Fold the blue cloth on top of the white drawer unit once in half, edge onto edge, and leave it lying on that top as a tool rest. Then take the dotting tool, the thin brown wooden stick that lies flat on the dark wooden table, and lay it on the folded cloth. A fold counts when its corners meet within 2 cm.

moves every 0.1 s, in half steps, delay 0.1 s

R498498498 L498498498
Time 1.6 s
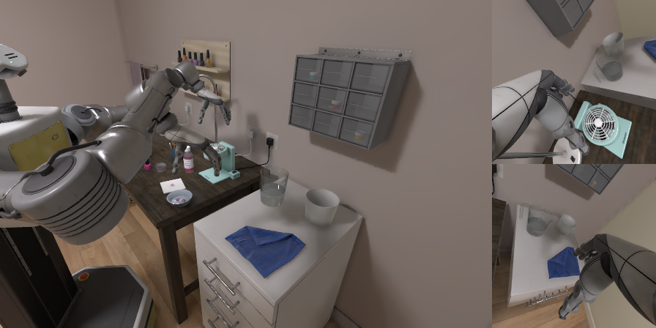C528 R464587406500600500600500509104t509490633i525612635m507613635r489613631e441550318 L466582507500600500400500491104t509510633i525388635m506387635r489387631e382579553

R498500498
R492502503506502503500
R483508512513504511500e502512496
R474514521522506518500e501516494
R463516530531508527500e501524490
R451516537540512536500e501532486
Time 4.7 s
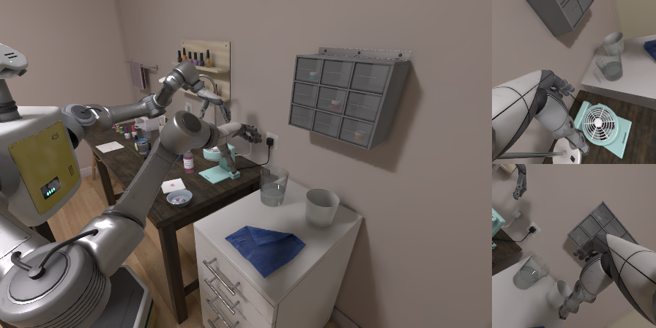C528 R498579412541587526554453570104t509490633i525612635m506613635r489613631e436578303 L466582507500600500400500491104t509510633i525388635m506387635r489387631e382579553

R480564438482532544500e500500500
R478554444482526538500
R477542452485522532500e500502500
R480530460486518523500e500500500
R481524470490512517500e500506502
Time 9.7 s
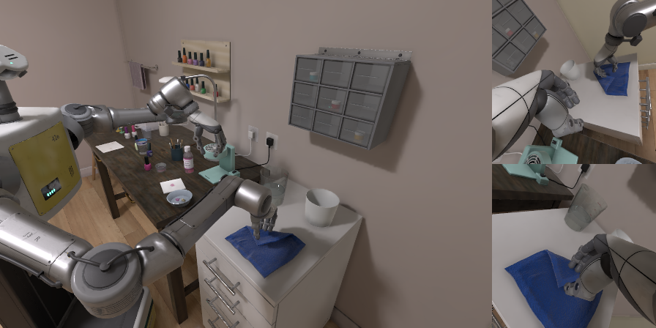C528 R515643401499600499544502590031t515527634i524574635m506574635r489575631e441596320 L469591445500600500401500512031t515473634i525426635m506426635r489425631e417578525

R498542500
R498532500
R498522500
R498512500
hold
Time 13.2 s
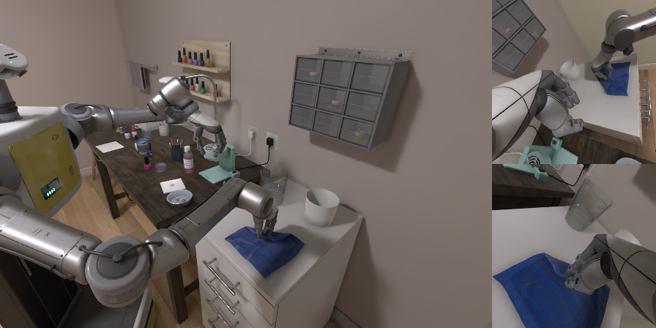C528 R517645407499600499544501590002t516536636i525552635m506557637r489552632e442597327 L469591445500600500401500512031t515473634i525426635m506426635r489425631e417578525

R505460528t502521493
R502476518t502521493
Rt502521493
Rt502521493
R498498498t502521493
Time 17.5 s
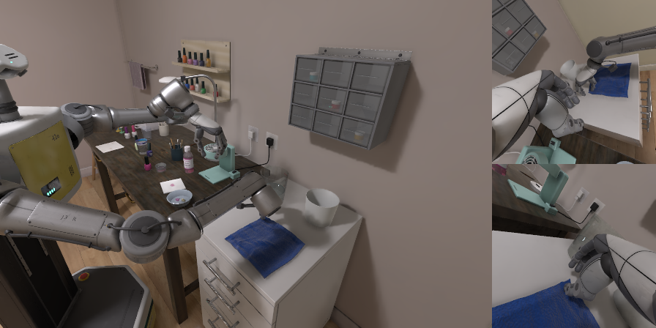C528 R520649437505595530515470594032t515526634i525575635m506575635r489575631e443603351 L470592443500600500400500510031t515473634i525426635m506426635r489425631e419578523

R489442449500506502500 L536548416502482498500
R490458419494512505500 L536554416502482498500
R494480396488516505500 L536558420500480496500
R493496388484518506500 L533566426500480496500
R495502386483520508500e484488419 L528572437500482496500
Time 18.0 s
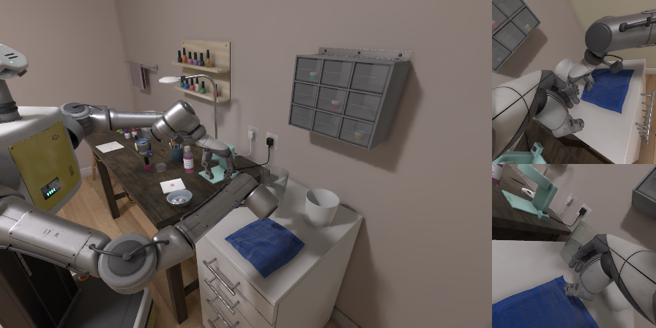C528 R519639423507595530523469592032t515526634i525575635m506575635r489575631e442603332 L480605423501600501400501494031t515473634i525426635m506426635r489425631e430581503

R495506386483520508500e482484423 L525576445500482496500
R495504388485520508500e481484430 L522582454500482496500
R495506388484520506500 L518584460500482496500
R495506390482520506500 L515586470500484498500
R496504396483518508500 L512584477500484498500e496544462
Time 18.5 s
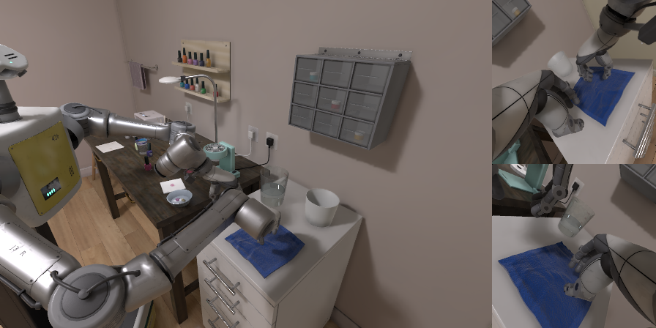C528 R518641392505599515541484590032t515526634i525575635m506575635r489575631e436600310 L487625409503600501403503478031t515473634i525426635m506426635r489425631e434592487

R496502414486516505500 L507572485500486498500e495536470
R496502436490512505500 L505554489498490496500e496526478
R496500464494506503500 L501530494498494498500e495520488
L500512500
hold
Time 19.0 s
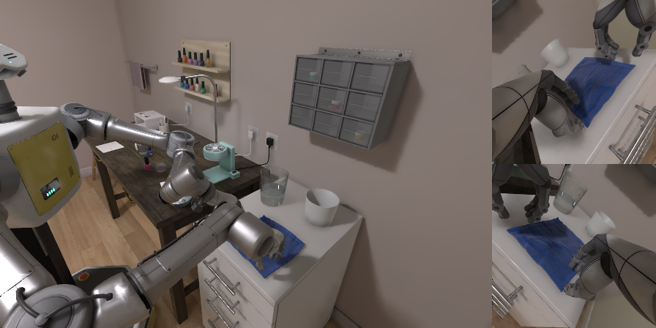C528 R517642372502600504553495585032t515526634i525575635m506575635r489575631e431596300 L490642405504600502405504468031t515473634i525426635m506426635r489425631e433600480

hold
hold
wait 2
R500498504 L496496502
hold
hold
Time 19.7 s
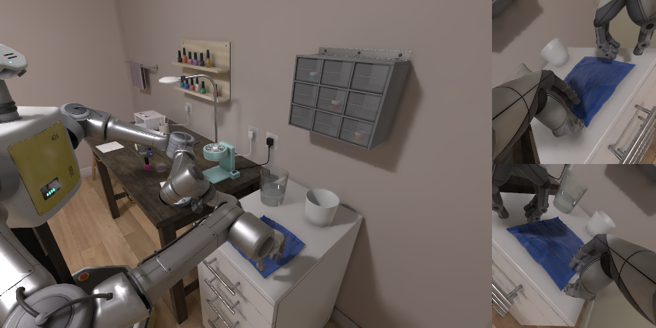C528 R518642372502600504553495585032t515526634i525575635m506575635r489575631e431596300 L489642405504600501406504467031t515473634i525426635m506426635r489425631e432600480

L498498502
hold
R498502502 L498502502
R496520502 L498522504
R496538502 L496540504
R496544502 L496546502
R496538502 L498540502
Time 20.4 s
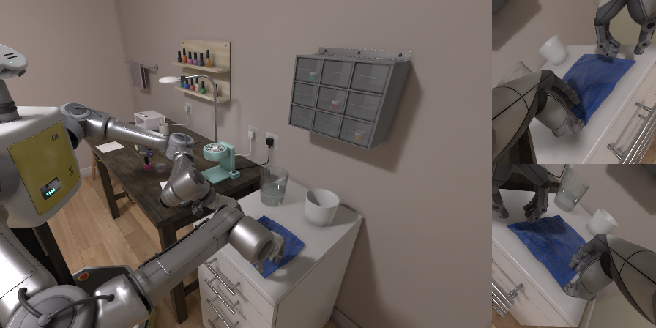C528 R518646372502600504553495585032t515526634i525575635m506575635r489575631e431599301 L489646405504600501406504467031t515473634i525426635m506426635r489425631e432603480

R496528500 L498530502
R496520500 L498522502
R498510502
R498502502
hold
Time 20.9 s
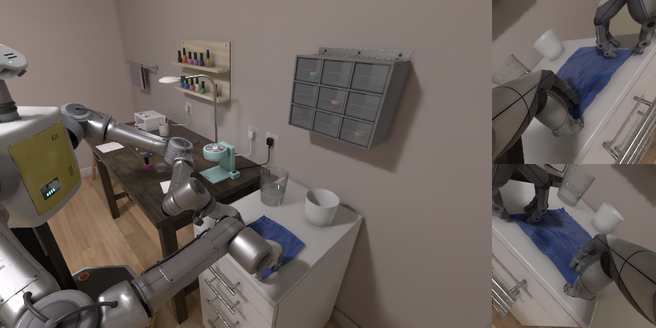C528 R518654372502600504553495585032t515526634i525575635m506574635r489575631e430602302 L489654405504600501406504467031t515473634i525426635m506426635r489425631e430607480

hold
R498500504t500502500i500499500m500498500r500498500 L500500502t500499500i500501500m500502500r500502500
R501500506t501505500i500496500m500495500r500495500 L502500504t501496500i500504500m500505500r500505500
R501500506r500495500 L504500504r500505500
R501500506t501505500i500497500m500495500r500495500 L504500504i500504500m500505500r500505500
R501500506t501504500i500497500m500495500r500495500 L502500504t500497500i500504500m500505500r500505500e502496500
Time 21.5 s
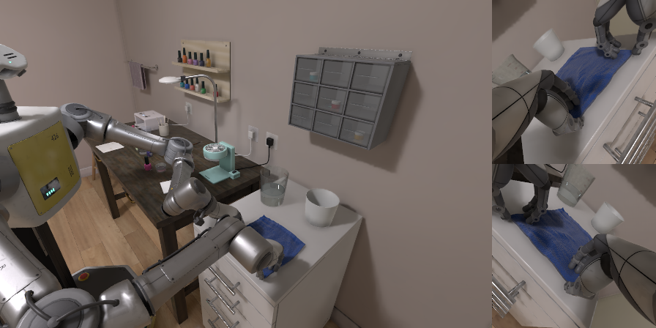C528 R518654373502600504553495585025t515530634i524571635m506571635r489571631e431602302 L490654406504600501406504467024t515470634i525429635m506430635r489429631e430607480

R501500506t501504500i500497500m500495500r500495500 L502500504i500504500m500504500r500505500e504492500
R501500506t501504500i500497500m500495500r500495500 L504500504t500497500i500504500m500505500r500505500
R503500506t501504500i501497500m500495500r500495500 L504500504t500497500i500504500m500505500r500505500
Rt501504500i501497501m500496500r500495500 L504500504t500497500i500504500m500504500r500505500
R500500504t501504500i500498501m500496500r500495500 Lt501497500i500504500m500505500r500505500
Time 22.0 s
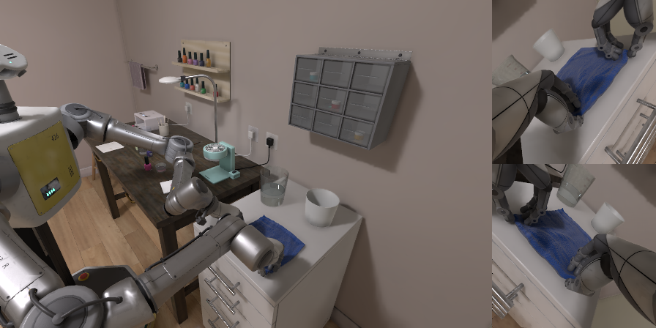C528 R519654374502600504553495585012t516536634i524566635m506563635r489563631e431602304 L491654406504600501406504467014t516466634i525435635m506437635r489437631e431606480

R501500506t501504500i500497500m500495500r500495500 L502500502t501497500i500504500m500505500r500505500
R501500506t501504500i500495500m500495500r500495500 L504500504t501496500i500504500m500505500r500505500
R500500504t501504500m500495500r500494500 Li500504500m500505500r500505500
Rt501505500i500496500m500495500r500495500 Lt501496500i500504500m500505500r500505500
Ri500495500m500494500 Lt501496500i500504500m500505500
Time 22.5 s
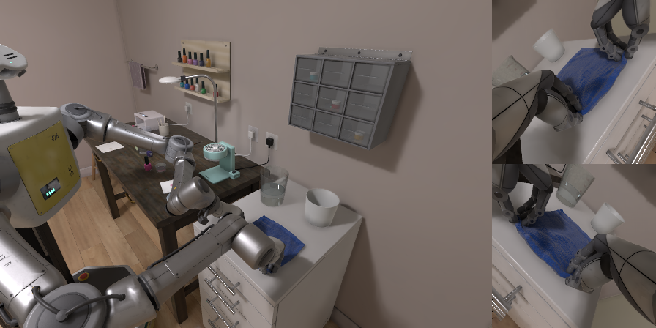C528 R519653375502600504553495585003t517539635i525560635m507558636r489555632e432602305 L493654407504600501406504467003t516462634i525442635m507443635r489445632e431605480

R498498502t500502499i500494500m500499499 L498498500t501495500i500504500m500503499
R502484504i500493499 L502484504t501494500i500505500m500501499
R507464507t501507498i499497498m500496498 L507464507t501495499i499501500m500503499
R514448515t502513497i498496498m500494498 L514448515t501489497i498505498m499506498
R516444521t502519495i498494497m499492498 L516444521t502483494i498508497m499508497
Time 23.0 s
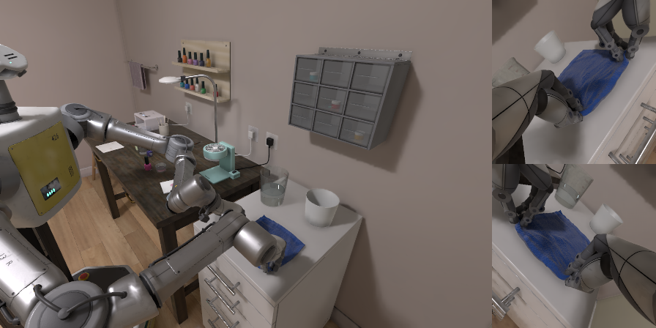C528 R520651376502600504553495585002t516538635i525554636m507558636r489552632e433601305 L494651407504600501406504467000t517461635i525446636m507444636r489448632e431604481

R520450522t503521494i499493497m499492497 L520452522t502481494i498508497m499508497
R518462520t503521493 L520462520t502481494
R511478513t503522493i498493497m499491496 L511478511t502481494i498508497
R503490506t503522493i498493497 Lt502481494
Rt503522493 Lt502480494
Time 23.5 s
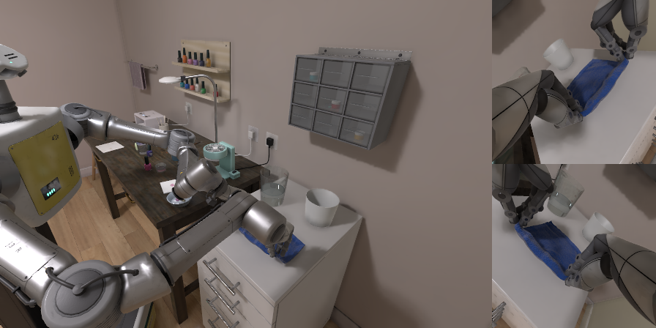C528 R525640380502600504553495585000t516539636i525553635m507556637r489552632e437595311 L498640412504600501406504467000t516461635i524447635m506447636r489448632e433598483

Rt503522493 Lt502481494
Rt503522493i498492497 Lt502480494
R507498509500502500500t503522493 L507498509500498500500t502480493
R522496522500506498500t503522493 L522496524500496500500t502480493e502488504
R540496538502510498500t503522493 L540496538500494500500t502480493i498509496e503484508
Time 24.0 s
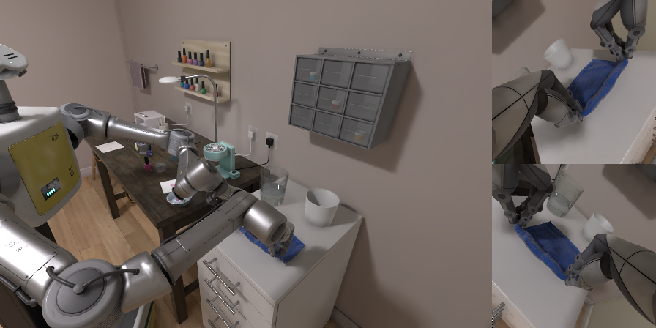C528 R526640381502600504553495585000t517540636i525553635m506555637r489552632e438595312 L499640412504600502406504467000t517461636i524447635m506447637r489448632e433598483

R553496549502514498500t503522493 L551498551498492502500t502480493
R557504553504516496500t503522493 L555506553498490502500t502480493
R553514549504516496500t503522493 L553514549498490502500t502480494
R546526542502514496500t503522492m500492496 L544524542498490502500t502480494
R538532534502512496500t503522492 L538532536498492500500t502480493
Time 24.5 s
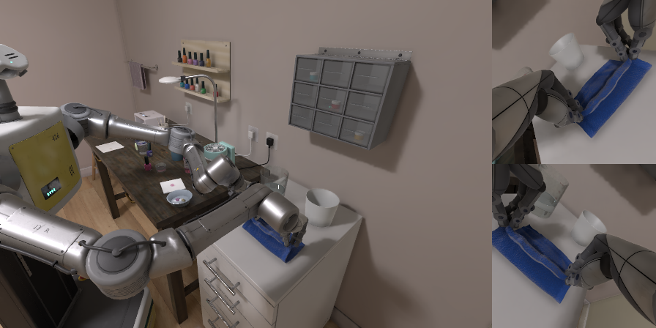C528 R539642392504600507562492578000t517540636i525554635m506555637r489552632e444594329 L512642423501600501408502460000t516461636i524447635m506447636r489448632e433595485

R529536529501510494500t503522492 L529536529500492500500t502480493
R520536520502510496500t503522493 L520532522500494500500t502480493
R511526513t503522493 L511522513500496500500t502479493
R503510506500504498500t503522493 L505510506t502479493
Rt503522492 Lt502479493
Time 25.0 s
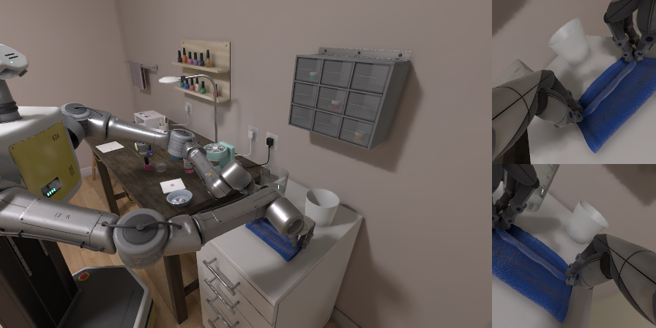C528 R547651398506600507568490572000t517540636i525554635m506555637r489552632e445595345 L519650430500600500411500455000t516461636i524448635m506447636r489448632e432598483

Rt503522492m500491496 Lt502479493
Rt503522492 Lt502479493
Rt503522493 Lt502479493
Rt503522493 Lt502479493
R492498499t503522493 Lt502479493
Rt503522493i498490497 Lt502479493
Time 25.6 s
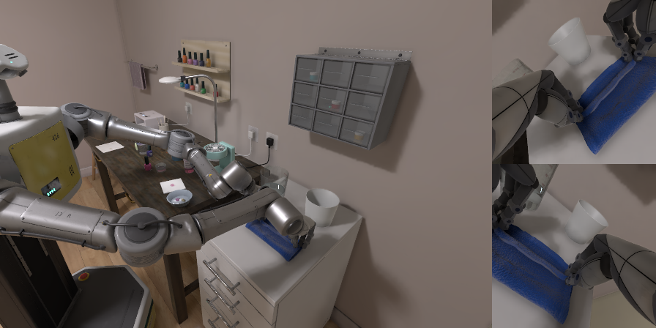C528 R547651399507599507569490572000t517540636i525554636m507555637r489552632e445595346 L519650430500600500411500454000t516461636i524448635m506447636r489448632e432599483

Rt503522493 L498498498t502479493
Rt503522493i497490496 Lt502479493
Rt503522492 Lt502479493
Rt503521493m498492496 Lt502480493
Rt501513495i498497498m499498497r500506500 Lt501487495i500501499m500500498r500495500
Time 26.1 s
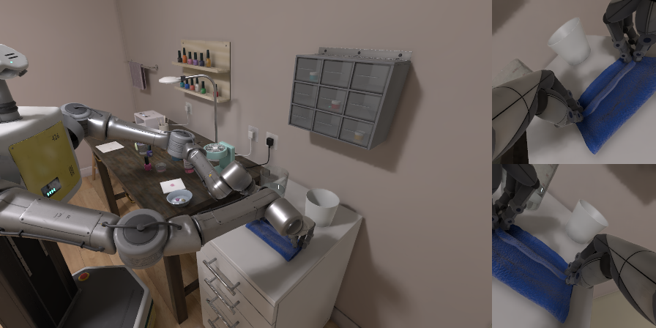C528 R547651398507599507569490572000t517541636i526554636m508555637r489552632e445596345 L519650430500600500411500455000t516461636i524448635m506447636r489448632e433599482

Rt499497498i500511501m500510498r500512500 Lt500500498i501487502m501487500r500485501
Rt498487498i500513499m500516499r500525502 Lt498510499i501480502m500481500r500481500
Rt497484499i500520500m500515499r500517500 Lt498513500i500479501m500483500r500487500
Ri499513500m500511500r500510499 Lr500491499
Rt499495500i499506500m500505500 Li500495498
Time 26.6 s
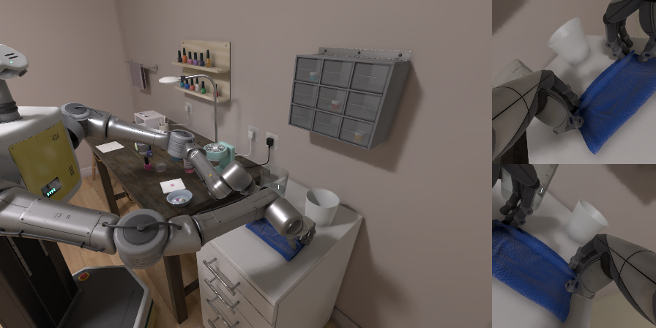C528 R547651398507599507569490572027t515529634i526572636m507572635r489574632e445596345 L519650430500600500411500455026t515471635i525429637m506428636r489430632e433599482

Rt500499500 Lt500501500
hold
hold
R496496500502500498500 L498498502502500498500
R505496506505500493500 L505500506507500487500e500500500
R513498511511498489500 L511500511512500477500
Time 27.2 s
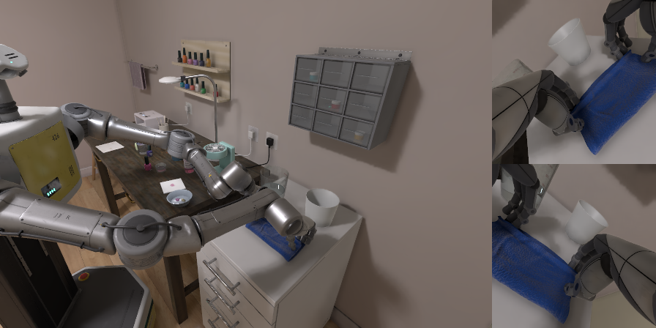C528 R547651399508599508569489572032t515526634i525575636m507575636r489575631e445596345 L520650430501600501411502454030t515473635i525426635m506427636r489426631e432599482

R518498516515498486500 L515498515513500471500
R518496516515498486500 L515496515515500468500
R518492516515498486500 L515496515515500468500
R515488515513500487500 L513492511513500473500
R505468506507500491500 L504474502508500481500
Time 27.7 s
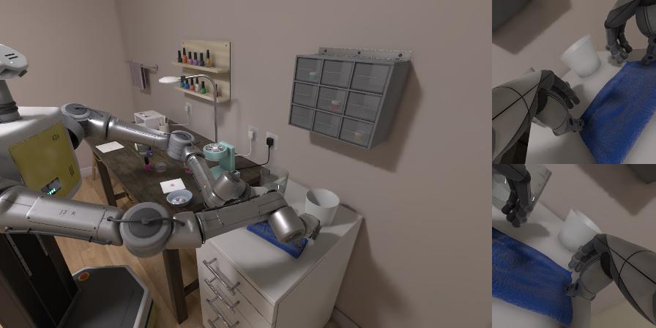C528 R554650403518596521565472570032t515526634i525575636m507575636r489575631e445596351 L525650434527595514415530457030t515473635i525426635m506426636r489426631e431601484

R491448489e501498450 L489452491
R475436466498502500500e497500404 L473432489500504502500e508466515
R459438448496504504500 L457424492497508510500e507456529
R445454431495506507500 L444426503494514519500
R438468422495508509500 L433430513492520525500
